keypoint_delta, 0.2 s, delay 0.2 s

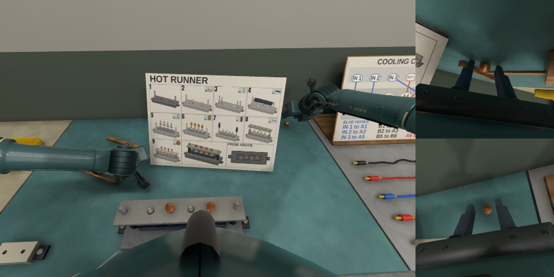R 343 450 576, -2 81 59, 100 0 4, 39. L -269 483 385, -32 71 63, -89 0 -46, 39. Base. Camera 503, 0 71 70, 100 0 0

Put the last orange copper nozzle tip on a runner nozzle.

R500500500 L500503500534501518465500482 B500500500
